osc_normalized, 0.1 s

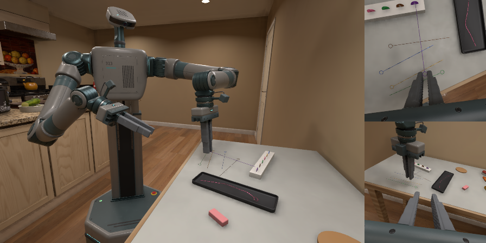R 635 110 128, 36 83 -43, 92 -39 0, 30. L 643 334 47, 9 7 -99, 63 -78 0, 11. Camera 1265 58 304, -94 26 -22, 26 97 2

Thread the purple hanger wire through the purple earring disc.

[0.000, 0.000, 0.000, 0.000, 0.000, 0.000, 0.53, 0.010, 0.008, -0.006, 0.000, 0.000, 0.000, 0.84]
